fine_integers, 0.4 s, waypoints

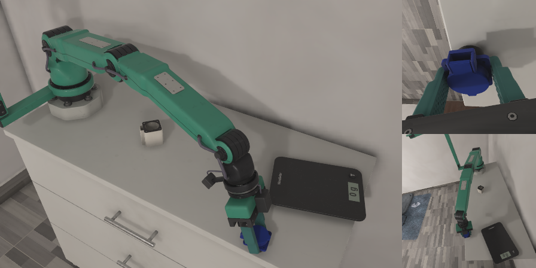R 734 -187 29, 37 -10 -92, -14 98 -16, 49. Camera 877 -633 679, -41 66 -63, 85 52 -1
73420,-18700,2874,-2316,27525,-1811,4949

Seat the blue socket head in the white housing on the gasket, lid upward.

64501,-14869,4434,-2748,27432,-1848,4504
